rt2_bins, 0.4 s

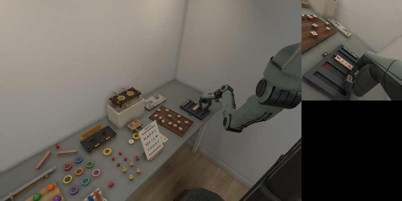R 527 -392 44, 0 -1 -100, 99 11 0, 13, tips 19 33 148, 21 79 150, 8 51 79, -13 50 72. Base. Camera 3 678 931, 59 -52 -62, -62 -78 5

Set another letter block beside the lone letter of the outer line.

0 137 140 176 128 128 129 224 128 128 128 128 128 128 128 129 131 128 127 132 128 128 128
